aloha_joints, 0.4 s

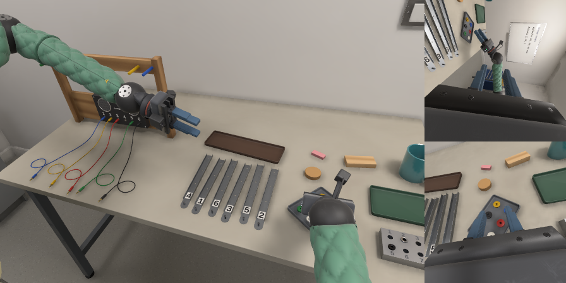R joints 60 41 -72 97 55 -38 -164, 914 -76 66, 59 55 -59, 68 -73 0, 42. L joints 106 70 -121 131 -38 -5 -158, 670 172 256, 54 -81 -23, -3 -29 96, 36. Torso joints 655. Camera 445 -411 679, 33 72 -61, 88 -47 -8
[1.851, 1.222, -2.113, 2.293, -0.668, -0.087, -2.765, 0.33, 1.053, 0.711, -1.248, 1.697, 0.956, -0.656, -2.866, 0.38, 0.655]

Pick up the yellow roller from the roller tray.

[2.073, 1.094, -2.404, 2.311, -0.800, -0.175, -2.839, 0.33, 1.054, 0.711, -1.248, 1.698, 0.956, -0.658, -2.865, 0.38, 0.654]
